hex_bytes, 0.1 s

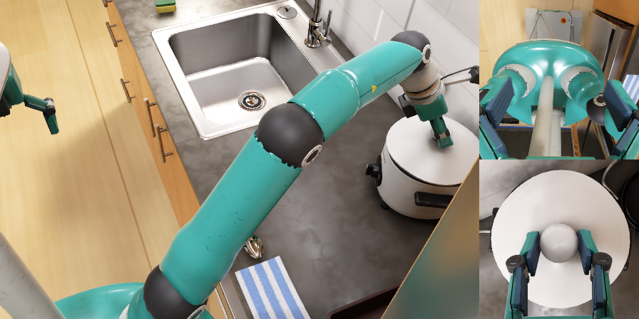R 401 710 653, 51 86 2, 3 0 -100, 42. L -346 562 501, 0 100 0, 93 0 38, 96. Camera 906, 0 77 63, 100 0 0

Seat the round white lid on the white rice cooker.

800800800800800800B2A800800800800800800000
